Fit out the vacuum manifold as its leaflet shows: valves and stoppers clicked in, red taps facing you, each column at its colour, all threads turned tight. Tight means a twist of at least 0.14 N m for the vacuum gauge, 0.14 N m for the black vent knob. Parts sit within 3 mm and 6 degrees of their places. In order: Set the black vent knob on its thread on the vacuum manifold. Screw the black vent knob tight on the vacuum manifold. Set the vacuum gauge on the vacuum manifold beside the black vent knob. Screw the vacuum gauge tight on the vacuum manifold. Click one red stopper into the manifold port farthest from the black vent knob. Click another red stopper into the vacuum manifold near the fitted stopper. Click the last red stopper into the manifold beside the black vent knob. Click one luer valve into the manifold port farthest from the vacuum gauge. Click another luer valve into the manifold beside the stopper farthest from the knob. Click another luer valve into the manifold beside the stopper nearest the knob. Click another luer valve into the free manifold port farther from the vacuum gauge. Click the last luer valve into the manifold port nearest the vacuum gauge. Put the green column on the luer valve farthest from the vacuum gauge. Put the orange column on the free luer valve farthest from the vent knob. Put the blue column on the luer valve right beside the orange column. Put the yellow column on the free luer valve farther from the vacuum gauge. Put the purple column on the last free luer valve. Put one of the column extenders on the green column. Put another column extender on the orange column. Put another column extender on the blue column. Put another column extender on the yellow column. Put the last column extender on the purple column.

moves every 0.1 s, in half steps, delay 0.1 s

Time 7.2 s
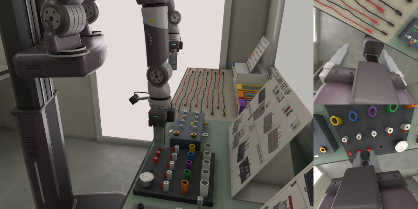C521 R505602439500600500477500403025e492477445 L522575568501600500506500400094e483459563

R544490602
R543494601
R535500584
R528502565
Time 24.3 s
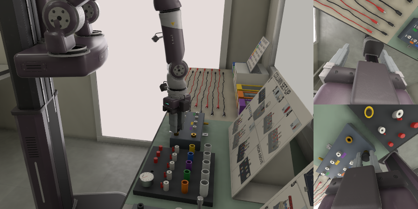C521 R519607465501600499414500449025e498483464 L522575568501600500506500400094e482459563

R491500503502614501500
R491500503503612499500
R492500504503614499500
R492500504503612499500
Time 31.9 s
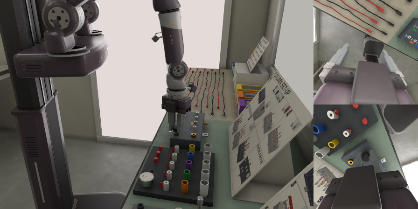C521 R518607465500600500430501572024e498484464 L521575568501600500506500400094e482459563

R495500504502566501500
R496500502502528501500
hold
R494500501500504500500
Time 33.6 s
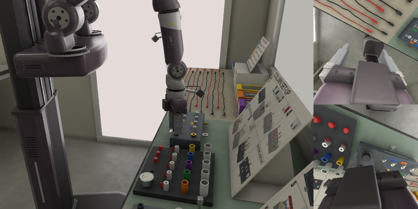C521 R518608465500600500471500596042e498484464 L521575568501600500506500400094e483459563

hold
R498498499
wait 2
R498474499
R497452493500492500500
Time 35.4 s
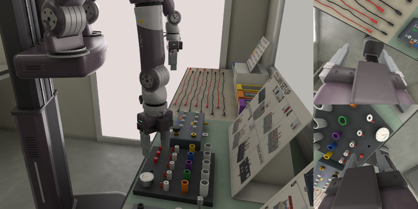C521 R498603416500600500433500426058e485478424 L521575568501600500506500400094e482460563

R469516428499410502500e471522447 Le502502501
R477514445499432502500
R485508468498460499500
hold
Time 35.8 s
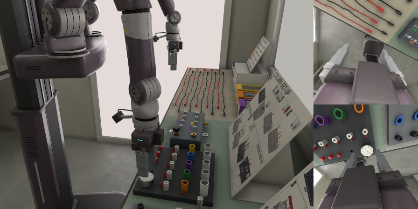C521 R493606404500600501477501403058e480481416 L521575568501600500506500400094e482460563

hold
hold
hold
hold
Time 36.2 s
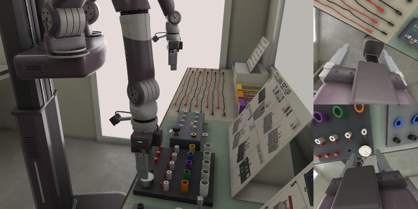C521 R493606404500600500478500402058e480481415 L521575568501600500506500400094e482460563

hold
R499498502
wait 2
R498524503
R499546504
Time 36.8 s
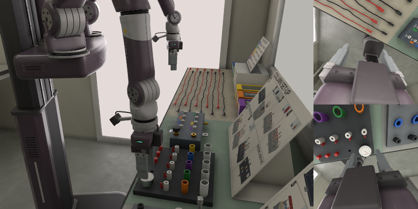C521 R493608404500600500478500403058e481483415 L521575568501600500506500400094e482460563

R499546504
R499530502
R497514501
hold
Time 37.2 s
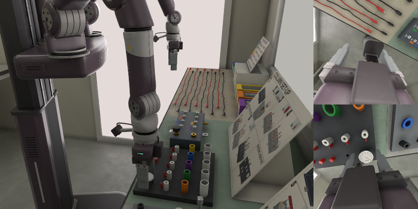C521 R493615405500600500478500403058e482489414 L522575568501600500506500400094e482460563

hold
R499498502500500500479
R499498502
hold
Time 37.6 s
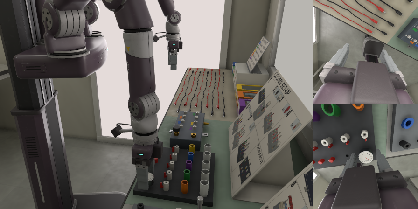C521 R493615405500600500478500403044e482490414 L521575568501600500506500400094e482460563

hold
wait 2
R499472502
R503448507
R522442532
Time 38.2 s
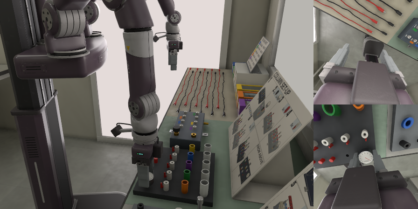C521 R493613405500600500478500403041e482488414 L521575568501600500506500400094e482460563

R541452561
R554464580
R558474585
R559480588
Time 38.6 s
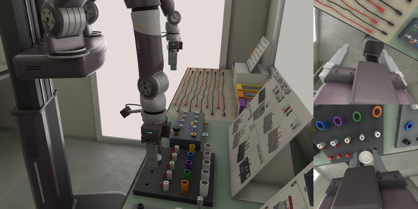C521 R500603415500600499478499403041e486479424 L521575568501600500506500400094e482460563

R559482588
R560486586
R559490588
R559492588
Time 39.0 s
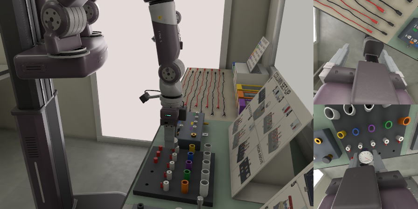C521 R514600435500600499477499403041e494477443 L521575568501600500506500400094e482460563

R560494586
R559496588
R558498585
R548500571
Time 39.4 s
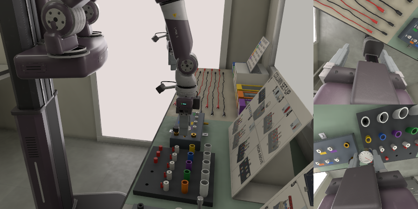C521 R526599450500600499478499403041e498478454 L521575568501600500506500400094e482460563

R535502555
R519502530
R506500509
hold
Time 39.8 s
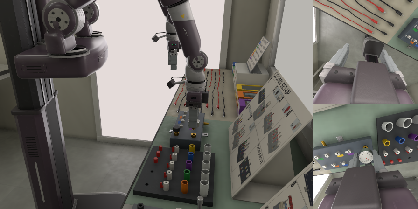C521 R534599462500600499478499403041e500481462 L521575568501600500506500400094e482460563

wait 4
R498498499
hold
hold
hold
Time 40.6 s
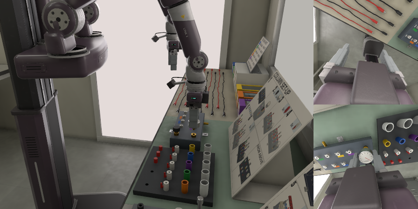C521 R534600462500600500478500403041e500482462 L521575568501600500506500400094e482460563

R498510499
R498522499
R498524499
R500518500
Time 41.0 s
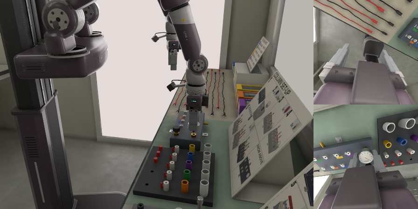C521 R534603462500600500478500403041e502485462 L521575568501600500506500400094e482460563

R497514501
R497508501
hold
hold
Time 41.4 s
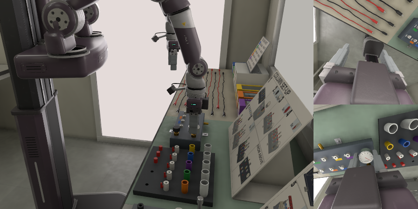C521 R534605462500600500478500403041e502486462 L521575568501600500506500400094e482460563

hold
R497504501500542500500
R497504501501584498500
R496504499503604499500
R497504498503606499500
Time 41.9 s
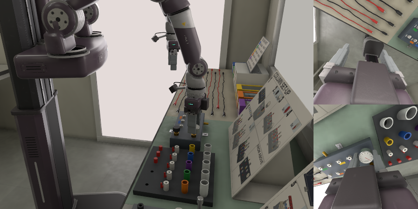C521 R534605462500600499443500418041e502486462 L521575568501600500506500400094e482460563

R497502498502606501500
R497502498502608501500
R496502499503608499500
R496502499501608498500
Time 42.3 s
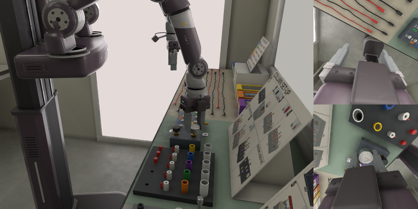C521 R534605462500600500404500471041e502486462 L521575568501600500506500400094e482460563

R496502499500608500500
R496502499500606500500
R496500499500606500500
R496500499501606498500
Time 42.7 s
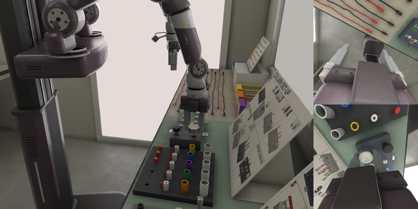C521 R534605462500600500411500545041e502486462 L521575568501600500506500400094e482460563

R496500499501608498500
R496500499502602501513
R496500499502564501500
R496500499500526500500
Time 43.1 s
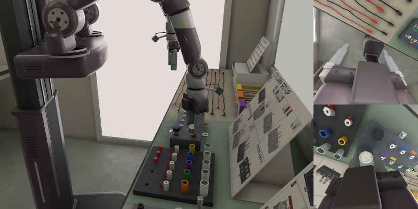C521 R534605462499600500472500596054e502487461 L521575568501600500506500400094e482460563

hold
R498498499500492500500
R500498500500454500500
R500498500500414500500
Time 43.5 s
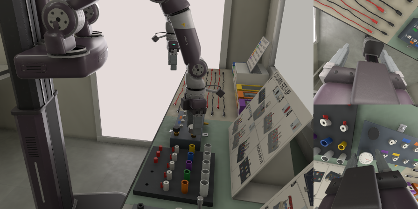C521 R534605462500600500475500597054e502487461 L521575568501600500506500400094e482460563

R497498501498392499500
R497498501498390499500
R497498501500388500500
R498498499500390500500
